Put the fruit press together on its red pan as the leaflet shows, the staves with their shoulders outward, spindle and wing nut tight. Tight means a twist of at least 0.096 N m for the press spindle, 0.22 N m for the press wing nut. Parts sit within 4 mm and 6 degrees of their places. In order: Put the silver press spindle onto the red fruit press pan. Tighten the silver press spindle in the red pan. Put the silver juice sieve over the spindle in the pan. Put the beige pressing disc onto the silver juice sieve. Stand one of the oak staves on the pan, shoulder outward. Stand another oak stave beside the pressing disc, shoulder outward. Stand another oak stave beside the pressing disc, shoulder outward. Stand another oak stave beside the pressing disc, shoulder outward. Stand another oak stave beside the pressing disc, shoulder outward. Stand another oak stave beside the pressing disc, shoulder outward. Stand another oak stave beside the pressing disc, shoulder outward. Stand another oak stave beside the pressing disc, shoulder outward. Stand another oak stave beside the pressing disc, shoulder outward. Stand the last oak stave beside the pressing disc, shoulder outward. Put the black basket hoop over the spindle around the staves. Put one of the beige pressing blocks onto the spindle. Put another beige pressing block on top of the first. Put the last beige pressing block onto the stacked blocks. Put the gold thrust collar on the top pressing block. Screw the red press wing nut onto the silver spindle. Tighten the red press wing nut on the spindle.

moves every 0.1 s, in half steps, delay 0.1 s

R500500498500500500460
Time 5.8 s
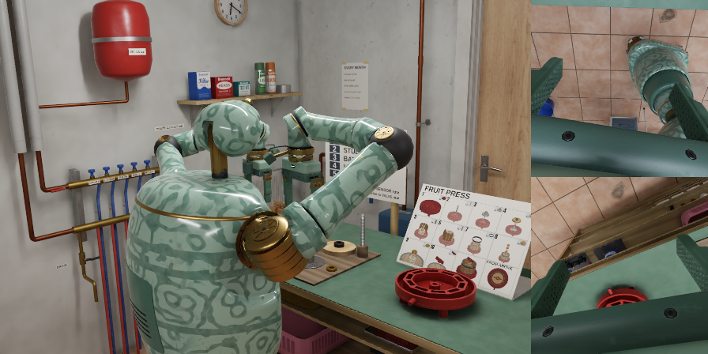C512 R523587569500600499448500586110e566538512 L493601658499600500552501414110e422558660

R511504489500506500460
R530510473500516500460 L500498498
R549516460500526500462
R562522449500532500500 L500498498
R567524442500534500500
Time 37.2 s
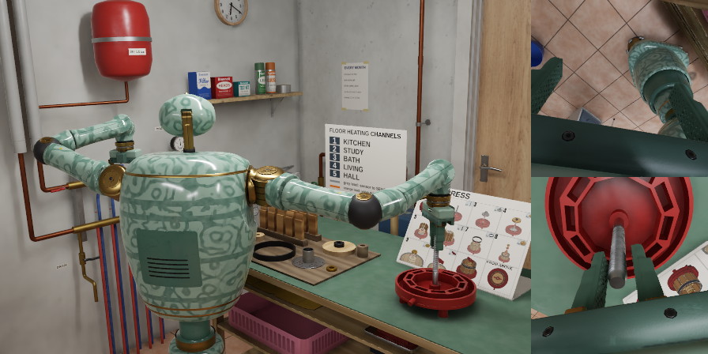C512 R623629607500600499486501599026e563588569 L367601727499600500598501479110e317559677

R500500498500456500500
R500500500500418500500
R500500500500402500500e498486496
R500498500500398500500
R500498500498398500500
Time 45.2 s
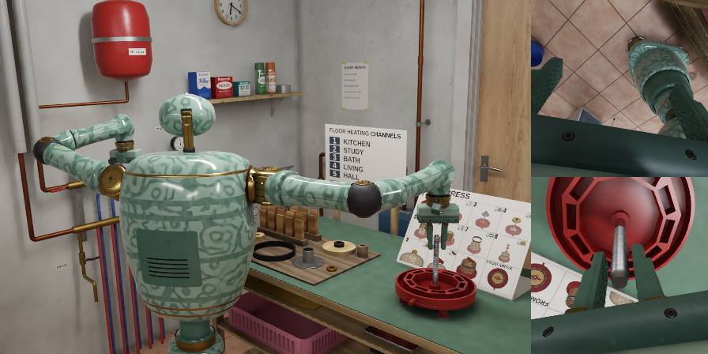C512 R623630607500600499400500503026e562579568 L367601727499600500598501479110e317558677

R500500500500398500500e498484500
R500498500498400500500
R500498500498422500500
R500498500500464500500
hold
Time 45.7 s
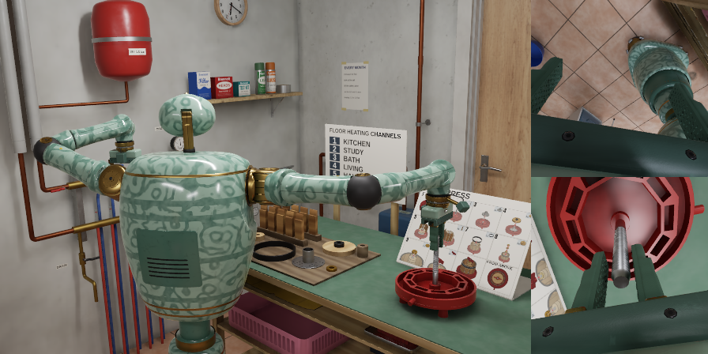C512 R623630607500600499437499422026e562574568 L367601727499600500598501479110e317558677

hold
hold
R500500500500456500500e498498498
R500500498500412500500
R500500498500402500500
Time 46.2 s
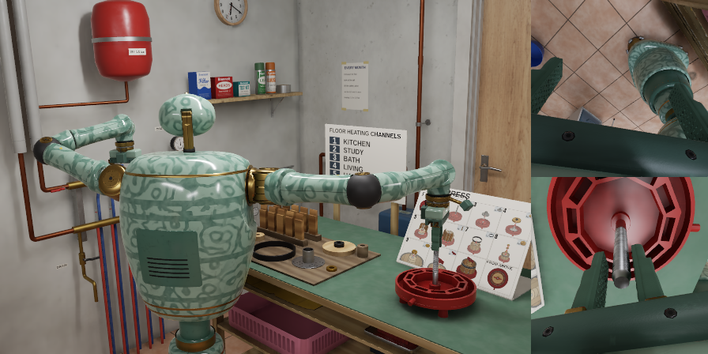C512 R623630607501600500460500408026e562574568 L367601727499600500598501479110e317558677

R500500500500400500500e500488502
R500498500498400500500
R500498500498400500500e500488502
R500500500500398500500
R500500500500398500500
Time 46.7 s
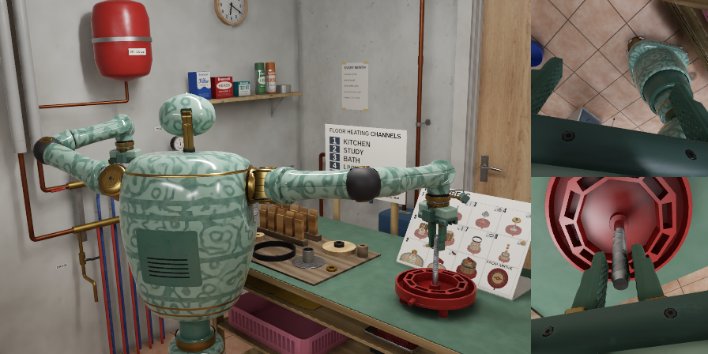C512 R623630607501600499553499415026e562570568 L367601727499600500598501479110e317558677

R500498498498400500500e500492502
R500498500498398500500
R500500500500398502500
R500500498500400502500e500490504
R500500500500400500500
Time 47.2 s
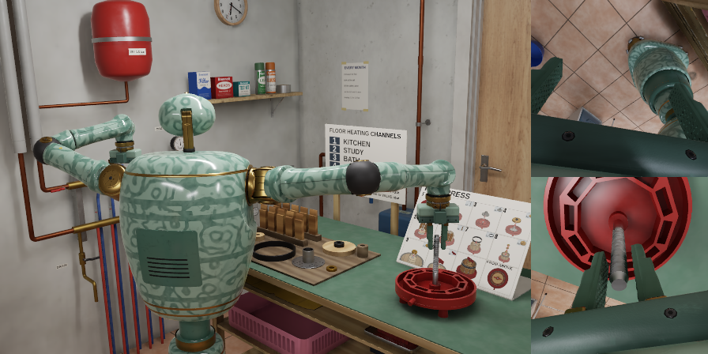C512 R623630607500600499600500498026e562566569 L367601727499600500598501479110e317558677

R500500500500406500500
R500498500498444500500
R500498500500482500500
hold
hold
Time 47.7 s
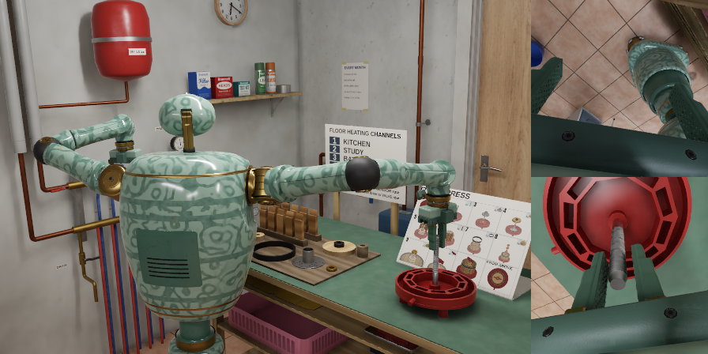C512 R623630607501600500586500551026e562564570 L367601727499600500598501479110e317558677

R500500500500502500475
hold
hold
hold
R502500500500506498500e500508496
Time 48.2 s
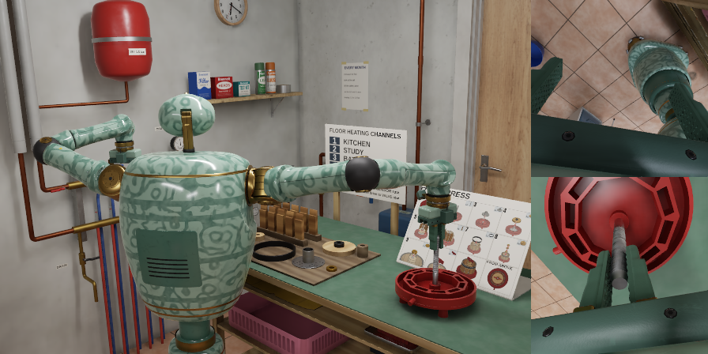C512 R623630607500600500587500550016e562564570 L367601727499600500598501479110e317558677

R502500500500546498500e502514496
R502500500500588498500
R502500500502604498500
R502500502502608498500e500512496
R502500502502608498500
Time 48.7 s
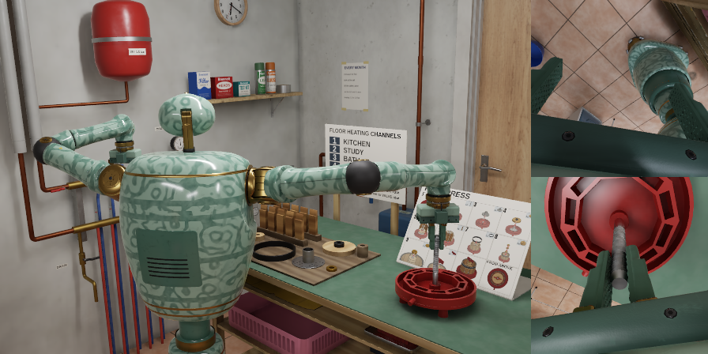C512 R623630607500600499599500486016e562566569 L367601727499600500598501479110e317558677

R502500502502608498500e499518494
R502500500502608496500
R502500500502608496500
R502500500500608498500e500518496
R502500502500606498500
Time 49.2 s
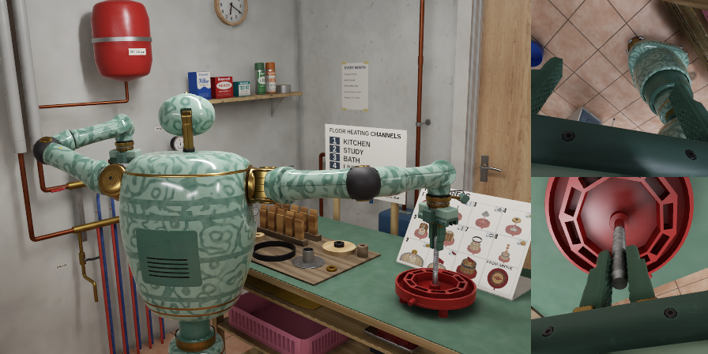C512 R623630607500600500538500407016e562569569 L367601727499600500598501479110e317558677

R502500502500606498500
R502500500500606498500e500516498
R502500500500606498500
R502500502500608498500
R502500502500608498500e500522498
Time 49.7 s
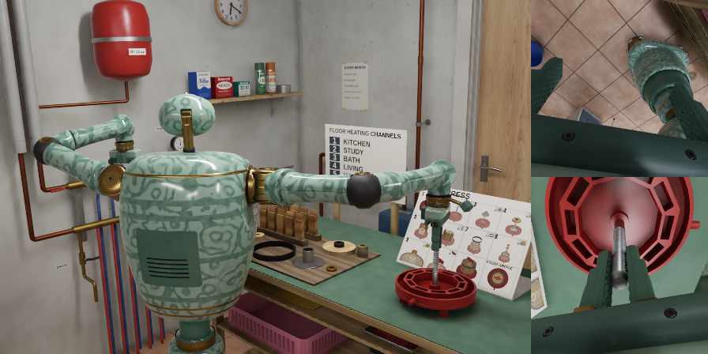C512 R623630607500600500440500420016e562574568 L367601727499600500598501479110e317558677

R502500502500608498500
R502500502500608498500
R502500502500606498500e498522498
R502500502502606498500
R502500502502606498500
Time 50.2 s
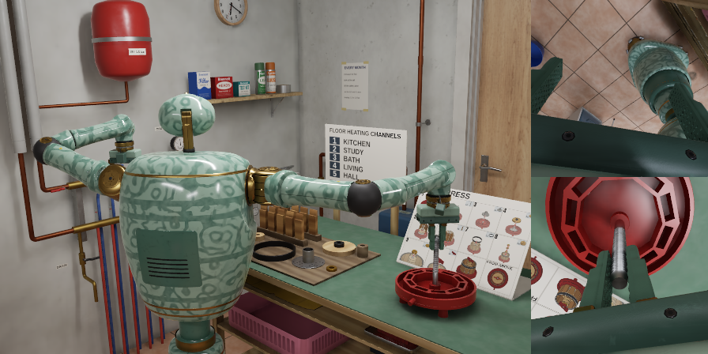C512 R623630607500600499401500511016e563579568 L367601727499600500598501479110e317558677

R502500502502608498500e502526502
R502500502502600498500
R502500502502562498500
R500500500500522498500
hold
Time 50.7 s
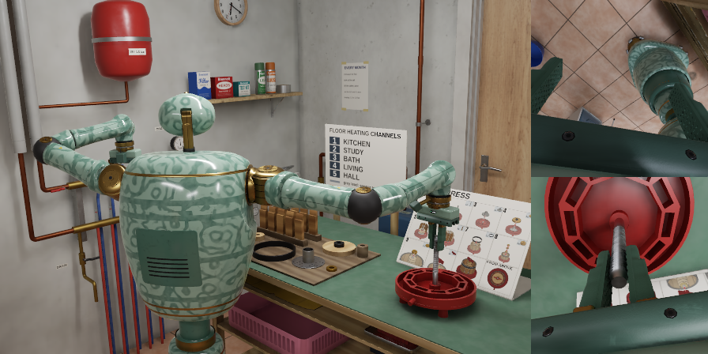C512 R623630607500600500438500578016e563584568 L367601727499600500598501479110e317558677

R500500500
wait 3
R500500500500520498500
R500500500500542498500
R500500500500548500500e500514502
R500500500500546500500
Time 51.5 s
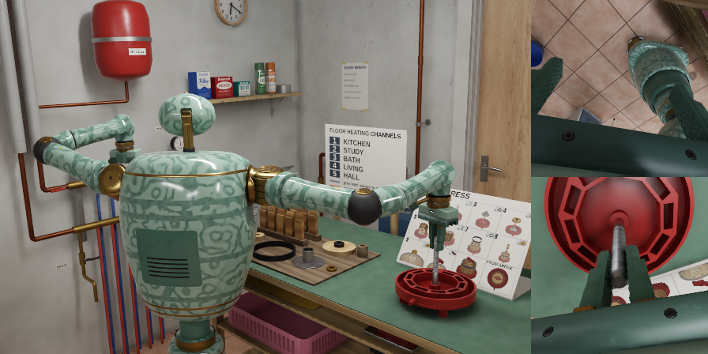C512 R623630607500600500455500589016e563585568 L367601727499600500598501479110e317558677

R500500500500528498500
R500500500498510500500
hold
hold
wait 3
R498500500500500500510
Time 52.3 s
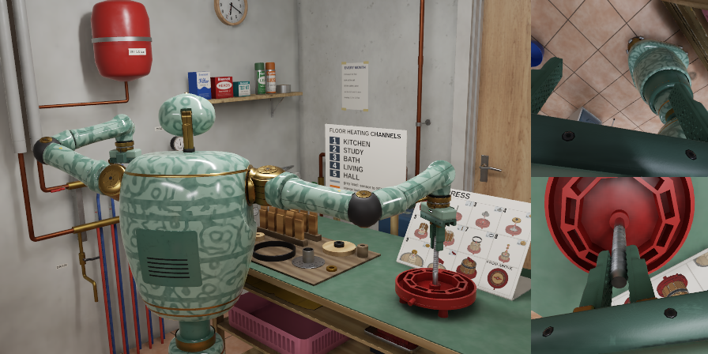C512 R623630607500600500472500596016e563586569 L367601727499600500598501479110e317558677

hold
hold
hold
R500498500500474500500
R502498500500430500500
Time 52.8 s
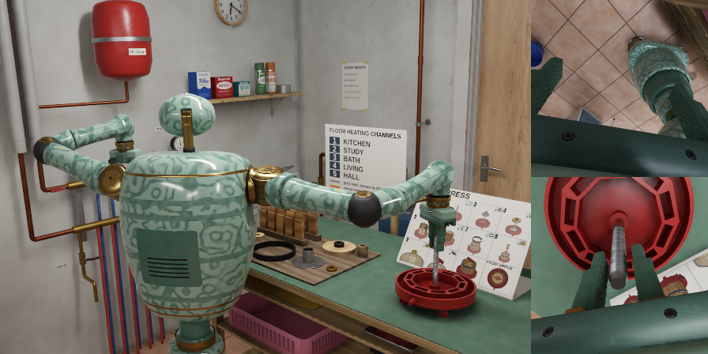C512 R623630607500600500469500595026e563587569 L367601727499600500598501479110e317558677

R502500498498402500500e500480498
R500500498498394500500
R498500500500390500500e500482498
R500498500500392500500
R500498500500394500500
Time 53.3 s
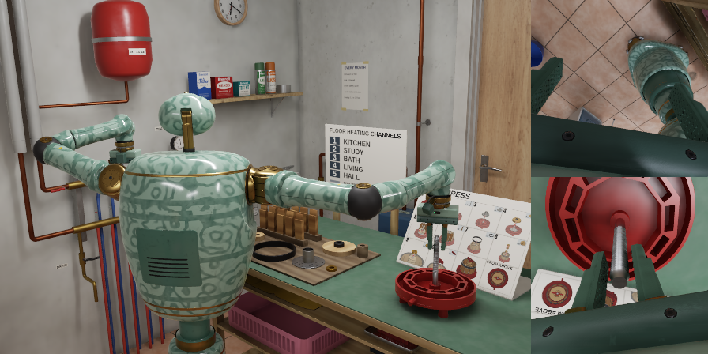C512 R623630607500600500404500529026e563581568 L367601727499600500598501479110e317558677

R500500500500392500500e498482498
R500500498500390500500
R500498498498392500500
R500498500498392500500e498484500
R500500500500392500500
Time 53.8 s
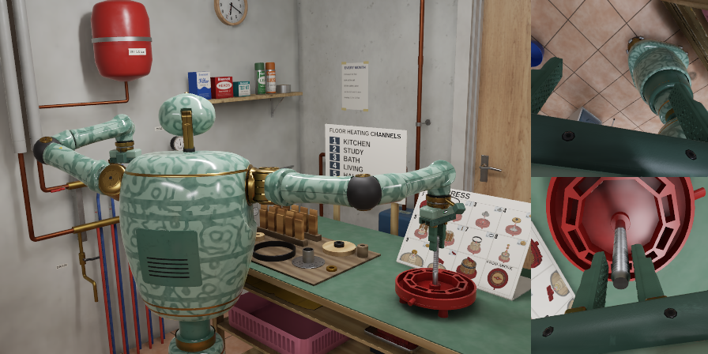C512 R623630607500600499427499432026e562575568 L367601727499600500598501479110e317558677

R500500500500392500500
R500498500500392500500e498486500
R500498500500392500500
R500500498498392500500
R500500498498394500500e500490502
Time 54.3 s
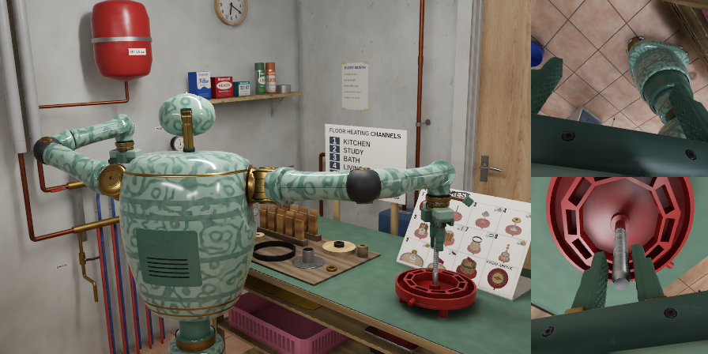C512 R623630607500600499522499403026e562571568 L367601727499600500598501479110e317558677

R500500500500394500500
R500500500500392500500
R500498500498390502500e500488504
R500498500498394502500
R500500500500394500500
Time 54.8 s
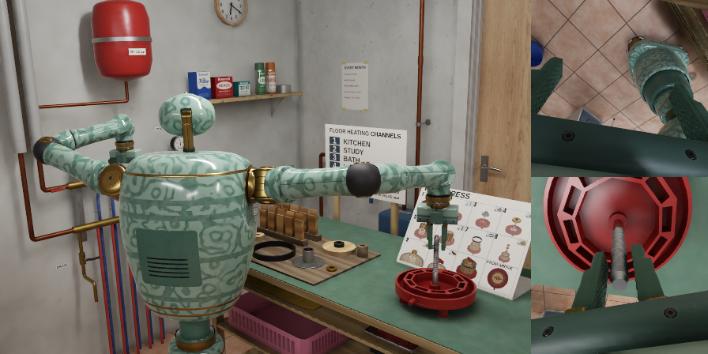C512 R623630607500600499595499470026e562567569 L367601727499600500598501479110e317558677

R500500498500416500500e498494500
R500498498500462500500
hold
hold
R500500500500500500475
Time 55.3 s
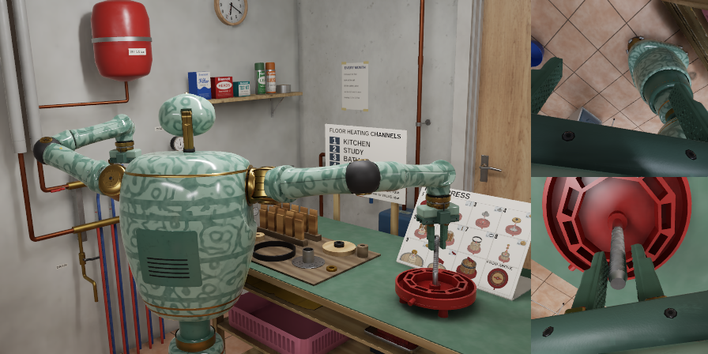C512 R623630607501600500598499518026e562565569 L367601727499600500598501479110e317558677

hold
hold
hold
R502500500500504498500
R502500500500526498500
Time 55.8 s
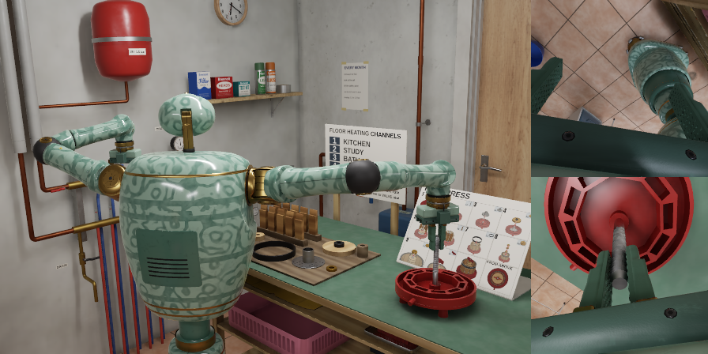C512 R623630607500600499598500518016e562565569 L367601727499600500598501479110e317558677

R502500500500548498500
R502500502502556498500
R502500502502554498500
R502500502502534498500e498510494
R502500502500514498500
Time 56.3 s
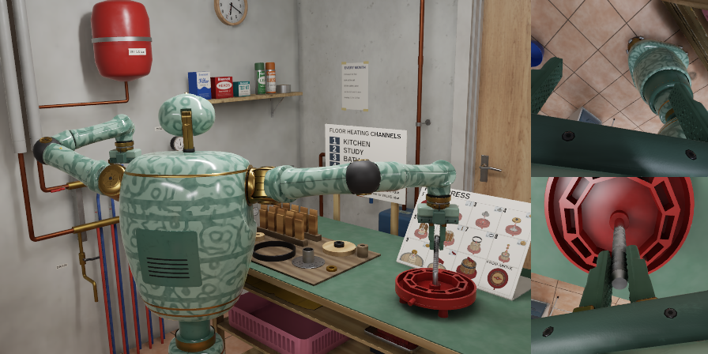C512 R623630607499600499597500476015e562566570 L367601727499600500598501479110e317558677

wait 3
R502500500
hold
hold
R502500500502500498519
hold
hold
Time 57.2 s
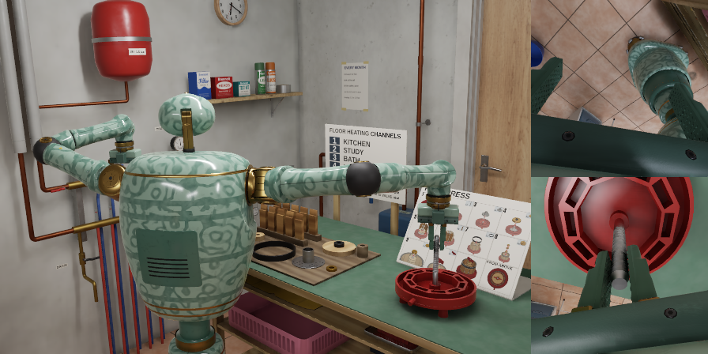C512 R623630607500600500597500474033e562567569 L367601727499600500598501479110e317558677

hold
R500490500
R500472500
R498456500
R498444500
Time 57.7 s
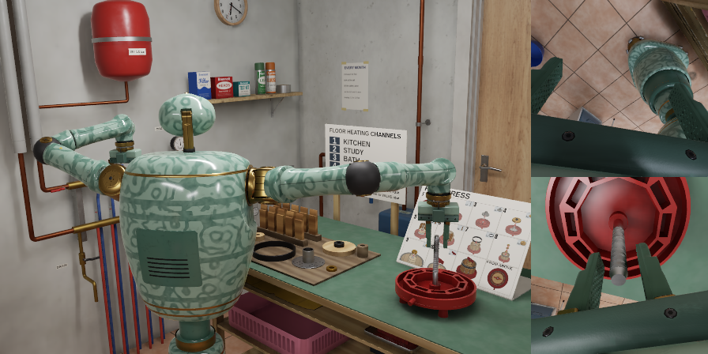C512 R623627607500600500596500474035e562566569 L367601727499600500598501479110e317558677

R485450513500496500500
R459470538502490500500e489492489
R450488546506482499524e487504483
R463500537508472499500e489508485
R469508533508466499500e493512489
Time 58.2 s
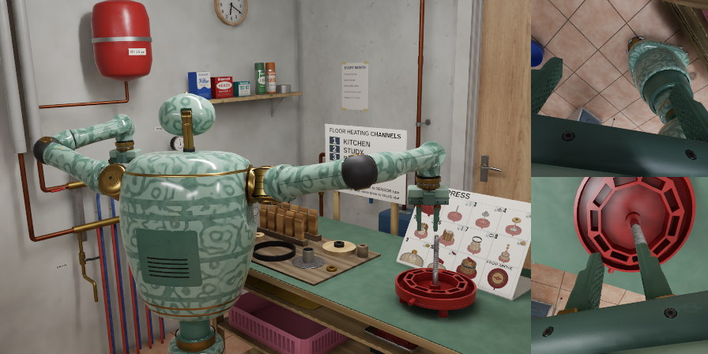C512 R616617613501600502598499481036e559562567 L367601727499600500598501479110e317558677

R463514537510464499500
R452520546510466501500
R441524557510466501500
R435528562510466501500
R433528564508466503500e508524501
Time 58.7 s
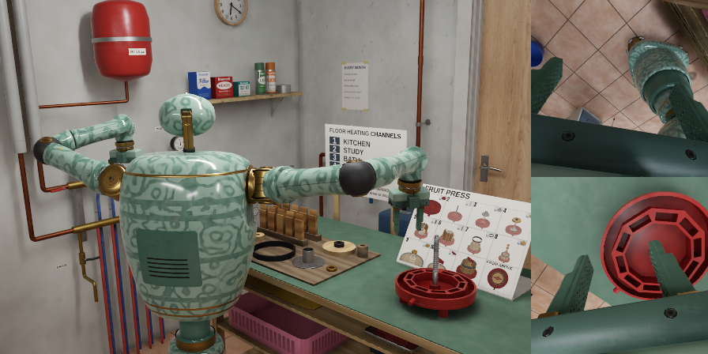C512 R604622625500599510599499514059e557565564 L367601727499600500598501479110e317558677

R433528564508466503500
R433528564510464503500
R433528562510466505500
R431528562508466505500e522520522
R431528562508466505500e527522532
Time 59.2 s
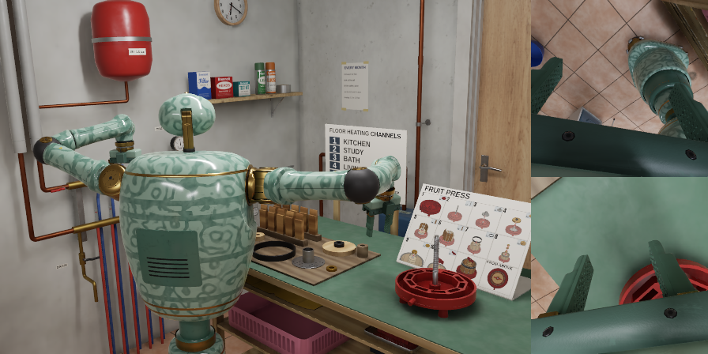C512 R585630643492598518589499546059e561570567 L367601727499600500598501479110e317558677

R433526562508466505500e529520538
R433526560506466505500e532518543
R431528562507466507500
R431528562507466507500
R431528560507466507500
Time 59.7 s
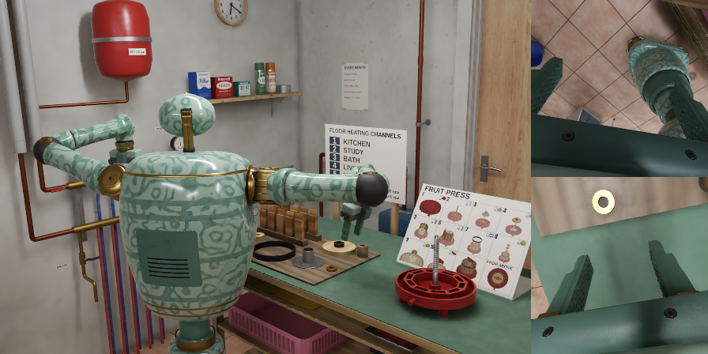C512 R565638660481596519569499572059e570576578 L367601727499600500598501479110e317558677

R431526560507466509500
R431526560507466509500
R433526558505466508500
R431528558503466508500
R438524553503470508500
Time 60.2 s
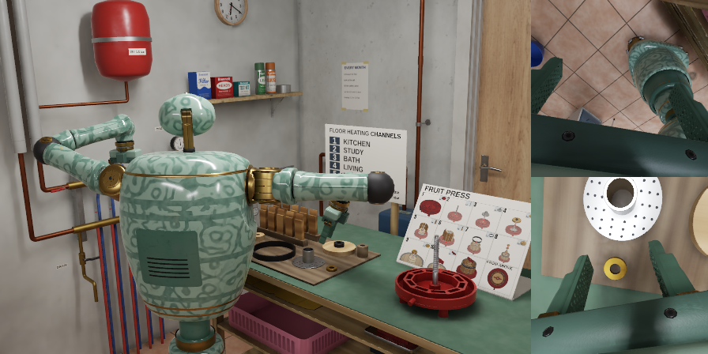C512 R546645677467593515541500591059e578580599 L367601727499600500598501479110e317558677

R451518542503476508500
R470512525502486506500
R489504509502494502500
hold
hold
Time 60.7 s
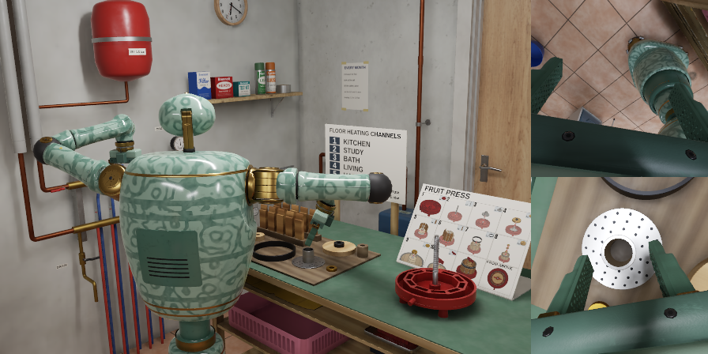C512 R535650686460591510523500597059e580584614 L367601727499600500598501479110e317558677

hold
R498522496
R498544494500500502500
R500550496
R500546498
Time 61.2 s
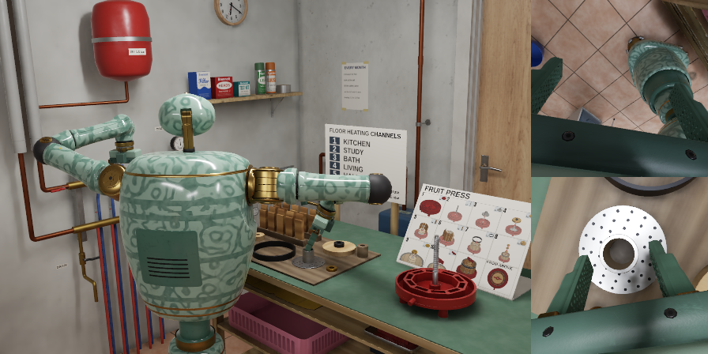C512 R535656685459591510523500597059e580585615 L367601727499600500598501479110e317558677

R500526500
hold
hold
R500498498500500500460
R500500500500500500460
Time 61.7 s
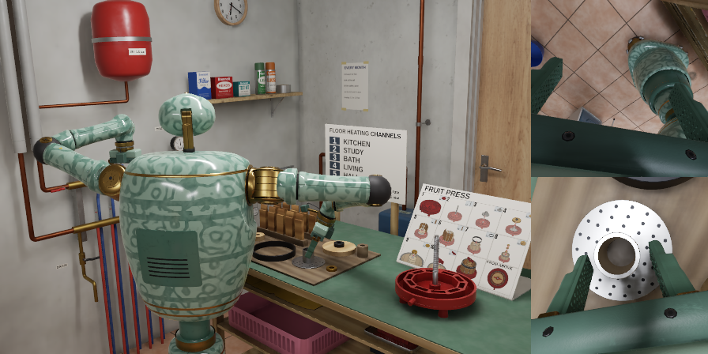C512 R535661685459591510523500597059e580587616 L367601727499600500598501479110e317558677

R500500500500500500460
R500500500500500500490
R500500500502500500490
R500500500500500500490
R502496498
R507478493502502500500
R517456485502506500500
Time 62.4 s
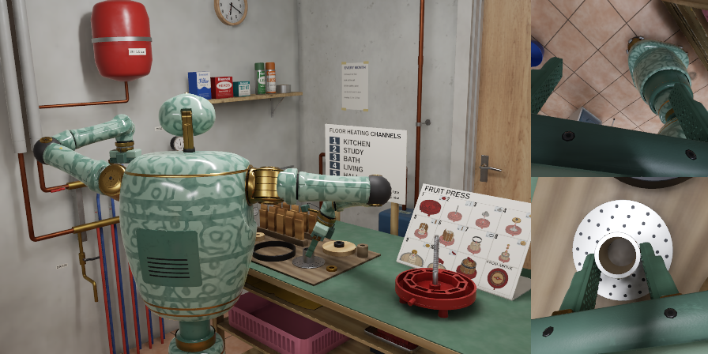C512 R535660685459591510523500597041e580587616 L367601727499600500598501479110e317558677

R533446467500508500500
R552442451500512500500
R563446442500518500500e484474409
R567452438500520502500e476484406
R567454436500520502500e469484412
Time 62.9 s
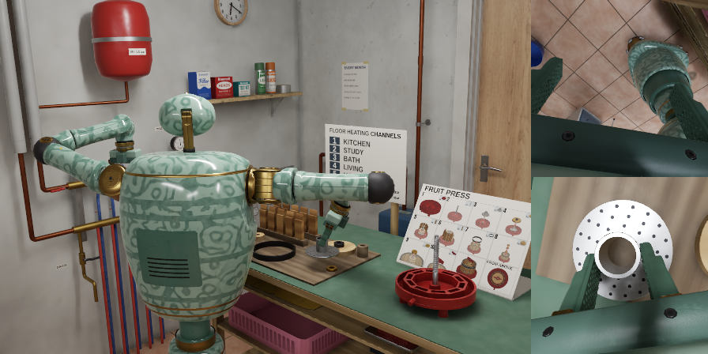C512 R548646674461591516535499594041e578580598 L367601727499600500598501479110e317558677

R569456436498518500500
R567456436498516500500
R569452436500516500500
R569454434500516500500e468486449
R569456436500516500500e470488456
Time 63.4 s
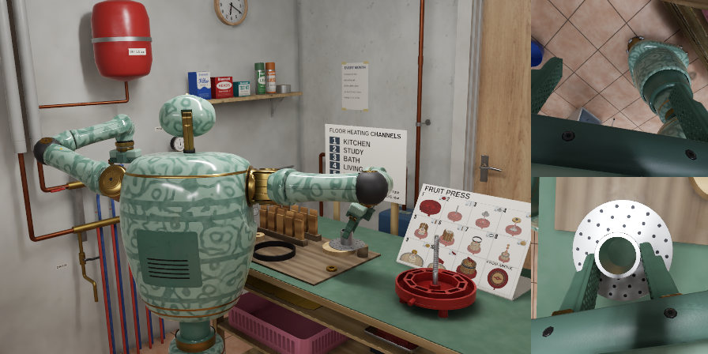C512 R567634656464591522550499586041e569574577 L367601727499600500598501479110e317559677

R571456436500516500500e473482466
R567456438498516500500e476482472
R569454438500516500500e478482478
R569456436500516500500e483480483
R569456436500516500500e487480489
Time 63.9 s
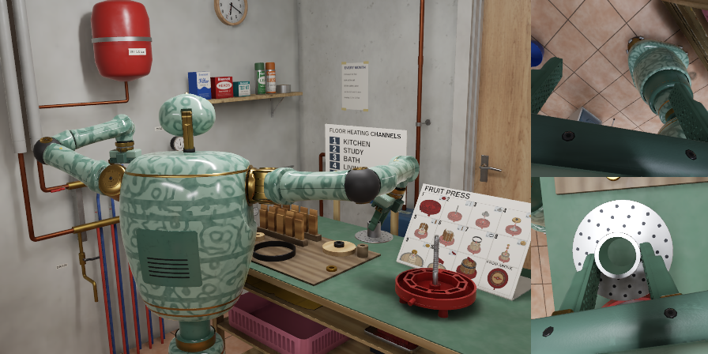C512 R586622639467590527563499578041e561570567 L367601727499600500598501479110e317558677

R571454436500516500500
R569456436500516500500
R569456436500518500500
R569456436498520500500
R569458438498520500500
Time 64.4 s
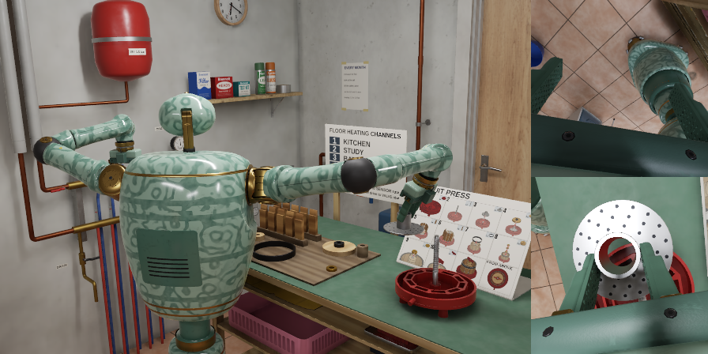C512 R605610622471590532575500566041e559563566 L367601727499600500598501479110e317558677

R569468438500520498500
R565480440500520498500
R550504454500516500500e520510522
R534522469500510500500
R517518487
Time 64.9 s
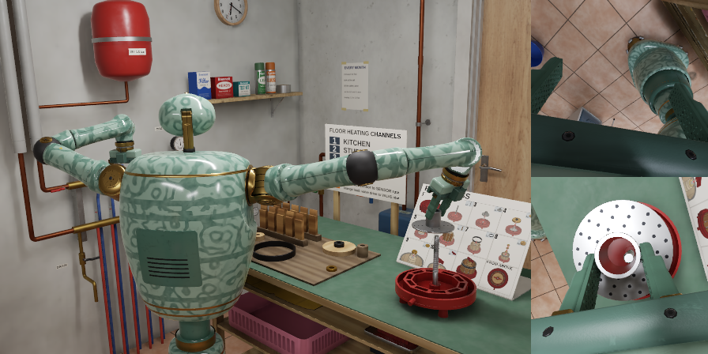C512 R621606607477590537585500553041e563560572 L367601727499600500598501479110e317558677

R504504496498502498500
hold
hold
R502528502
R504560506
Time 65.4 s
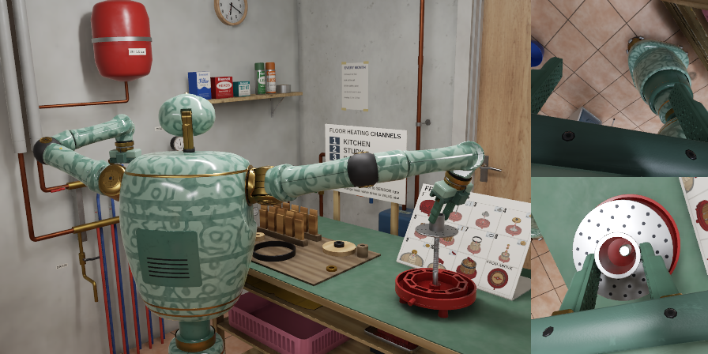C512 R623608606479591536586499552041e563561573 L367601727499600500598501479110e317558677

R502582504
R500594498498500500500
R500600498
R500596498e504546500
R500580498e502542500
